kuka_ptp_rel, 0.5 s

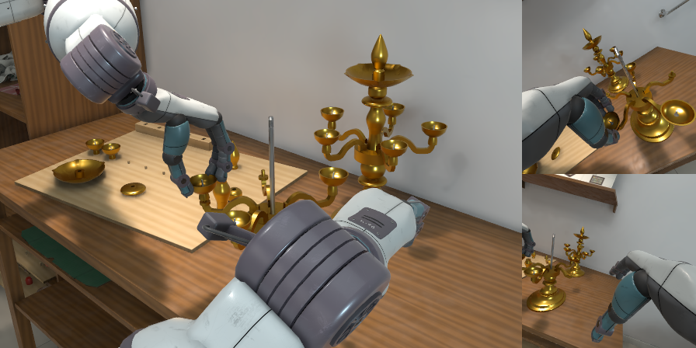R joints 28 44 34 112 85 -79 -9, 603 -498 277, 29 43 -86, 88 23 41, 119, tips 21 -14 152, 30 130 154, 6 130 155. L joints 121 19 -97 123 54 -100 117, 602 -94 233, 10 -2 -99, -96 -25 -9, 42, tips 23 -26 154, 34 -89 155, 9 -87 155. Torso joints 469. Base. Camera 236 -939 664, 44 79 -42, 86 -50 -3

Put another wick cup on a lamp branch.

L: PTP_REL {A1 -0.33, A2 -0.08, A3 -0.24, A4 -0.17, A5 -0.44, A6 0.14, A7 0.04}
L: GRIP(43.4)
L: SET_thumb({thumb_x -0.7, thumb_y 12.2, thumb_z 1.9})
L: SET_index({index_x 0.4, index_y -6.7, index_z 0.9})
L: SET_middle({middle_x -0.6, middle_y -7.1, middle_z 2.3})
